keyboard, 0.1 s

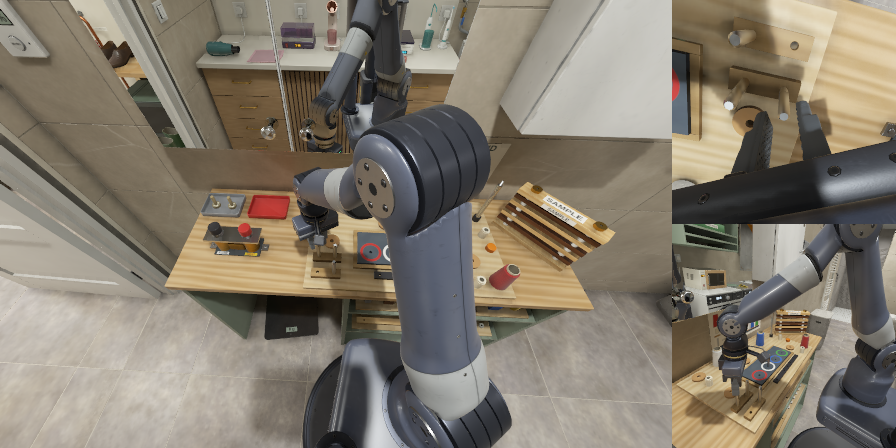R -52 611 392, 0 100 0, -89 0 -45, 26. Base. Camera 718, 0 80 60, 100 0 0

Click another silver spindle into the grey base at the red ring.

> f7
